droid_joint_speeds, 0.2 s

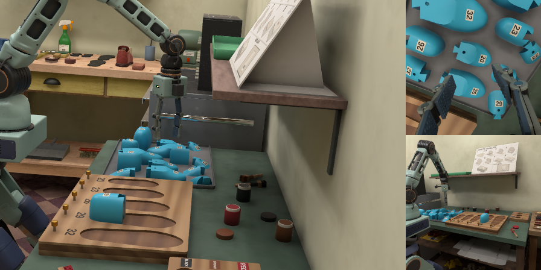R joints 11 27 28 102 -16 54 -108, 505 88 134, 0 0 -100, 74 67 0, 65. Torso joints 291. Base. Camera 593 -1533 573, 2 97 -26, 100 0 8

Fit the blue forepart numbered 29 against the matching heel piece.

[-0.34, 0.45, 0.27, -0.43, -0.33, 0.17, -0.66, 0.53, 0.000, 0.000, 0.000, 0.00]
